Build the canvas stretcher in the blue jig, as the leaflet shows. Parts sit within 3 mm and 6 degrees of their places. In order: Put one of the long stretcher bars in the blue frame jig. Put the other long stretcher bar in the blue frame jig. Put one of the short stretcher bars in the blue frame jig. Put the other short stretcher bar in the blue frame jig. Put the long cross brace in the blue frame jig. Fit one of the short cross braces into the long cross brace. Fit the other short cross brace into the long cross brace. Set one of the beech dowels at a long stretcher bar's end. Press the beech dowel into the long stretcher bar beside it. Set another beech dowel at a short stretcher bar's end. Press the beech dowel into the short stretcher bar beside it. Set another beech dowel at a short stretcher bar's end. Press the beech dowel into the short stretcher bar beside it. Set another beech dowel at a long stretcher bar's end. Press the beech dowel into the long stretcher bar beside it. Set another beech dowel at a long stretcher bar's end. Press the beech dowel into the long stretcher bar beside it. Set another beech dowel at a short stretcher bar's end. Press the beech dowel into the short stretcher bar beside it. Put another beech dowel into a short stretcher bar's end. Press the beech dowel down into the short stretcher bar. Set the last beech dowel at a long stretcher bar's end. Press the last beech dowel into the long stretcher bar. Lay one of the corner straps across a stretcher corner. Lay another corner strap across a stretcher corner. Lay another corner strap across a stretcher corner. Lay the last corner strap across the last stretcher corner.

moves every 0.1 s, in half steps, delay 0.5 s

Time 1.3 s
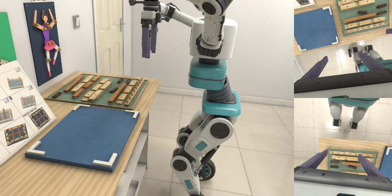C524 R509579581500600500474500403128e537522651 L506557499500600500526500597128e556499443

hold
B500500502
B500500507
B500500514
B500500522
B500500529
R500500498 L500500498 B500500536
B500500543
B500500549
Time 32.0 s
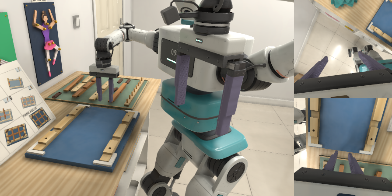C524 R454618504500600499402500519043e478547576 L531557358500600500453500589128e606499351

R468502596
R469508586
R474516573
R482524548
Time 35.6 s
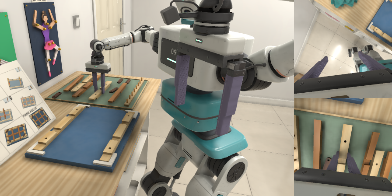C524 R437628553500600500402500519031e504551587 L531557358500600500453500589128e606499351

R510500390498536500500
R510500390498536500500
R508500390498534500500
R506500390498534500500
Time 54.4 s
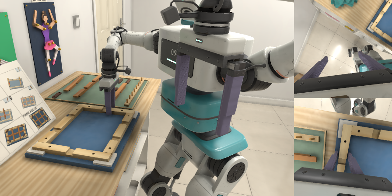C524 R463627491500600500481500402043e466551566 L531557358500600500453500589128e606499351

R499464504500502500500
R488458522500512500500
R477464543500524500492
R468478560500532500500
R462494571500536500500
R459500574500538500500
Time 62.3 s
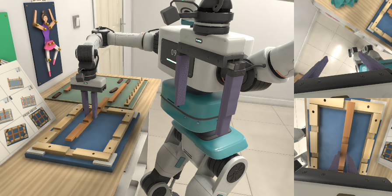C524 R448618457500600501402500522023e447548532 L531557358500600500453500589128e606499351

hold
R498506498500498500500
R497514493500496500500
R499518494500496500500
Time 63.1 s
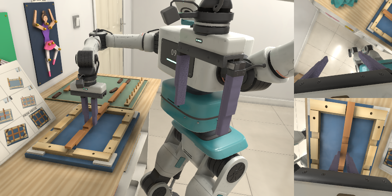C524 R448621453500600500402500520023e446550528 L531557358500600500453500589128e606499351

R500510500
hold
hold
R500502500500500500512
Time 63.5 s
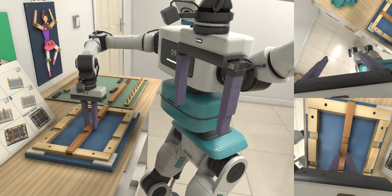C524 R448625452500600500402500519023e445552527 L531557358500600500453500589128e606499351

hold
hold
hold
hold
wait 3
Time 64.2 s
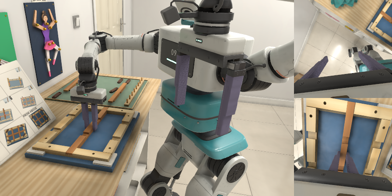C524 R448627452500600500402500519023e445552527 L531557358500600500453500589128e606499351

R500482500
R499464504
R503458529
R509464558
R513478583
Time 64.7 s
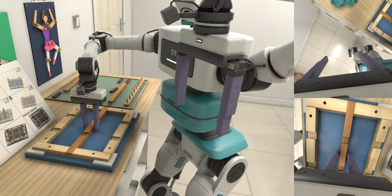C524 R448627452500600500402500519035e445553527 L531557358500600500453500589128e606499351

R515492596
R516500600
R516502600
R516502600
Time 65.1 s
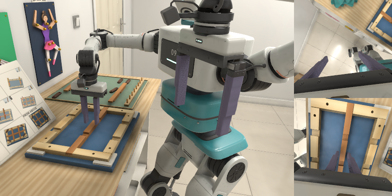C524 R449620456500600500402500519035e446550530 L531557358500600500453500589128e606499351

R516500600
R516500600
R516500600
R515500602
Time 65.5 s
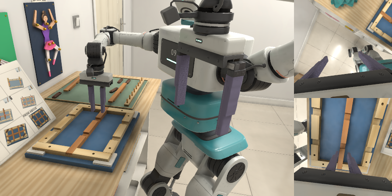C524 R452618477500600499402500519035e454549550 L531557358500600500453500589128e606499351

R515500602
R516500600e611496553
R514500600e611502541
R514500600e610502531
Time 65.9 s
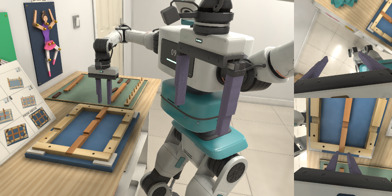C524 R456618502500600499402500519035e476548575 L531557358500600500453500589128e606499351

R514502600e606498520
R513508591e591498511
R512516575
R508524548
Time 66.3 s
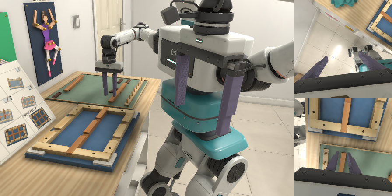C524 R459618521500600499402500519035e495547585 L531557358500600500453500589128e606499351

R504526525
R500518510
hold
hold
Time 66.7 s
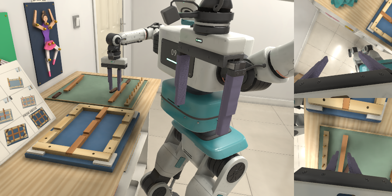C524 R462620543500600499402500519035e522547589 L532557358500600500453500589128e606499351

hold
hold
R500508500
R500518500
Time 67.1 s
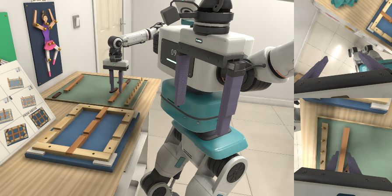C524 R462623547500600500402500519035e524546589 L531557358500600500453500589128e606499351

R500526500
R500528498
R500520500
R500510500
R500504500
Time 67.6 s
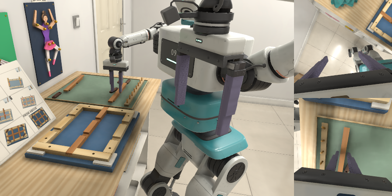C524 R462625547500600500402500519035e523546589 L531557358500600500453500589128e606499351

hold
hold
R500500500500500500465
hold
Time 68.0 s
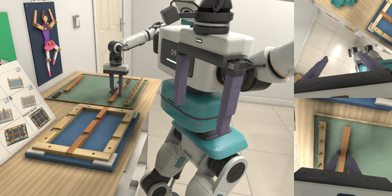C524 R463630547500600500402500519035e522546589 L531557358500600500453500589128e606499351

hold
hold
hold
hold
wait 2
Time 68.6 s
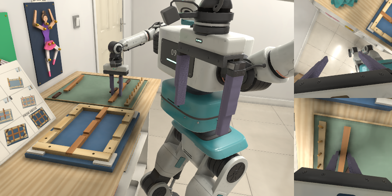C524 R463630547500600500402500519024e522546589 L531557358500600500453500589128e606499351

R500480500e510506502
R501460496500502500500e510508500 Le500498500
R499448480500512500500
R499446457500524500500
R495460432500532500500
R494480414500536500500
R491494405500538500500
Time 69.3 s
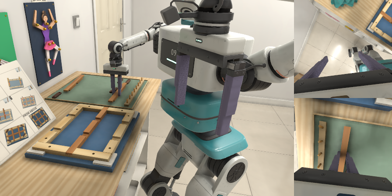C524 R462628547500600500402500519023e523546589 L531557358500600500454500589128e606499351

R489500405500538500500
R487500405498538500500
R485500406498538500500
R485500406498540500500
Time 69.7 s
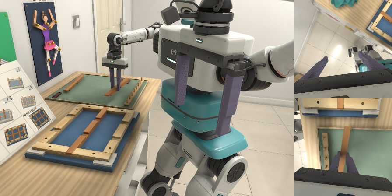C524 R462618538499600500406499535023e517547589 L532557358500600500453500589128e606499351

R483500406498540500500
R481500406498538502500
R479500407498538502500e412500422
R479500407500538500500e420496420
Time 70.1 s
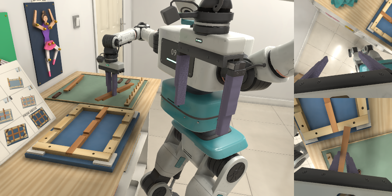C524 R460617517500600501420499559023e493547584 L531557358500600500453500589128e606499351

R477498407500538500500
R475498409498538502500
R473500408498538502500
R470500410498538500500
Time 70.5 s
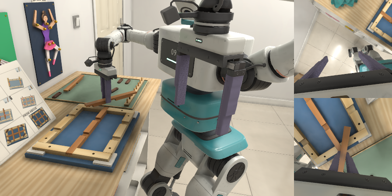C524 R456617494500600500443500582023e466548566 L531557358500600500453500589128e606499351

R468500410500538500500
R468500410500538502500
R468500414498536502500
R468502422498534502500
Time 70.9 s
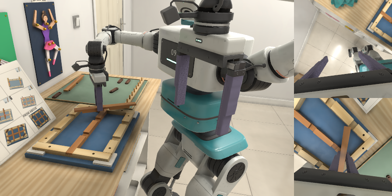C524 R451617476500600501466499594023e454548551 L531557358500600500453500589128e606499351

R471506432500530502500e491498434
R480514452500522502500e495498455
R487518471498514502500
R494512487498508502500
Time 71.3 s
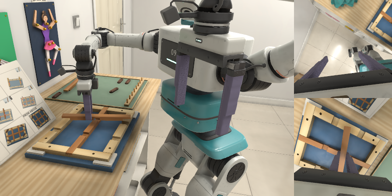C524 R444617453500600501498499600023e445549526 L531557358500600500453500589128e606499351

hold
hold
hold
hold
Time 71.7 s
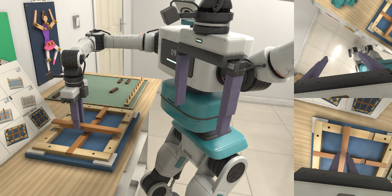C524 R439619441500600501517499599023e444549516 L531557358500600500453500589128e606499351

R498506498500498498500
R495514495
R497518495500498500500
R498516498
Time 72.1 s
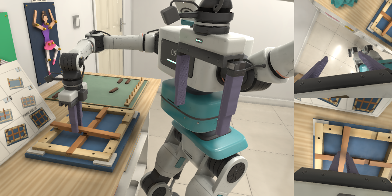C524 R438620440499600500520500598023e444550515 L531557358500600500453500589128e606499351

R500516500
R500514500
R500512500
R500512500
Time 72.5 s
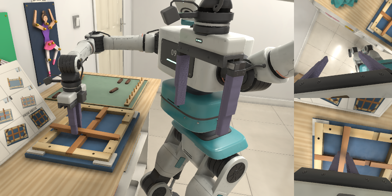C524 R438622439500600500519500598023e444550514 L531557358500600500453500589128e606499351

hold
hold
R498504502
hold
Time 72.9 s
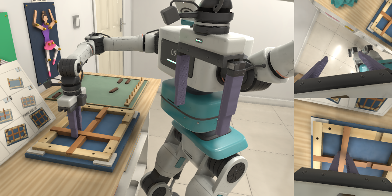C524 R438625439501600500519500598023e444552514 L531557358500600500453500589128e606499351

R498502502
hold
R500502502
R502502502
R502502500
hold
R500502498
R498502498
hold
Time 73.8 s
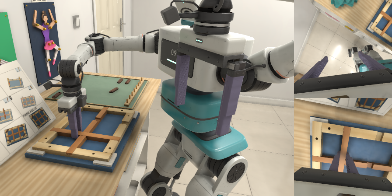C524 R438626439501600500519500598023e444553514 L531557358500600500453500589128e606499351

R496502499
hold
R496502501
R498504502
R500504502
hold
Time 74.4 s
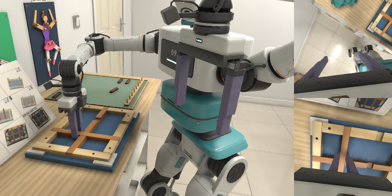C524 R438626439501600500519500598023e444553513 L532557358500600500453500589128e606499351

hold
hold
R500502500502498502500
R500502500502500502500
R500502500500502502500
R500504502
hold
R500504500502500502500
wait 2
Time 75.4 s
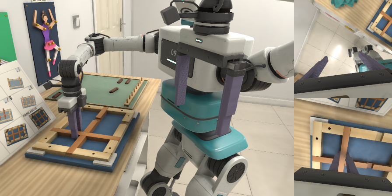C524 R438626439501600500519500598023e444553514 L531557358500600500454500589128e606499351

R500500500500500500500
hold
hold
hold
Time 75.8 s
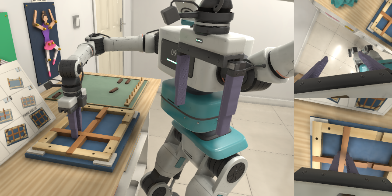C524 R438626439501600500519500598023e444553514 L531557358500600500453500589128e606499351

R500500500500500500512
hold
hold
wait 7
R500484500
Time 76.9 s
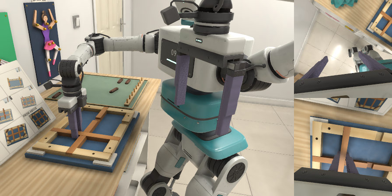C524 R438626439501600500519500598027e444553514 L531557358500600500453500589128e606499351

R501468506500498502500
R504460535500488502500
R511466567500478500500
R513480591500470498500
R513494606502468498500
R508498611502466500500
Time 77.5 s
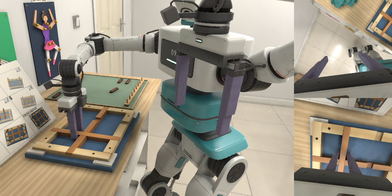C524 R438624439500600500519500598035e444551514 L531557358500600500453500589128e606499351

R506500610500466500500
R502502610500466498500
R498502611502466498500
R492500610502466498500
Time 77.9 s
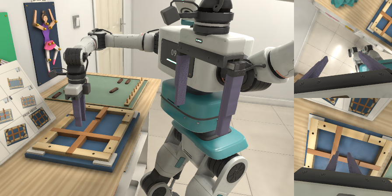C524 R440618452500600500504500600035e445549527 L531557358500600500454500589128e606499351

R486500609502466500500
R482500609502466500500
R478500608500466500500
R472500607500466498500
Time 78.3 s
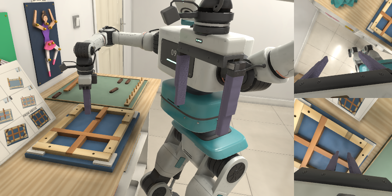C524 R441618476500600499479501598035e454549551 L531557358500600500453500589128e606499351

R466500606502466500500
R462500605502466500500
R459500603502466500500
R453500600502466500500
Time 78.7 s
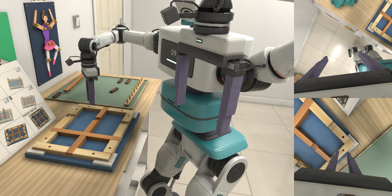C524 R437618503500600500451500587035e473549573 L531557358500600500453500589128e606499351

R447500599502464500500
R443500596502464500500
R440500591502466500500
R437500589502466500500
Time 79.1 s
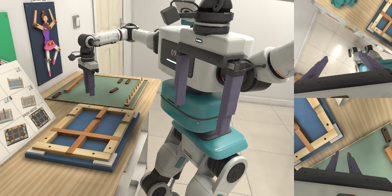C524 R431618524500600499433501575035e482548579 L531557358500600500453500589128e606499351

R433500588502466502500
R427500585502466502500
R426502579502466502500
R430508569502468500500e438500455 Le502500500
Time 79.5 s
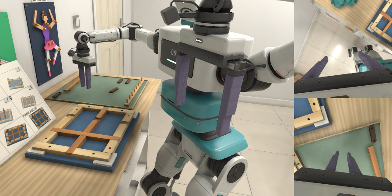C524 R420618545500600500416501555035e486547581 L531557358500600500453500589128e606499351

R438514559502472500500
R453520537502478502500
R477530518502484502500
R489520506
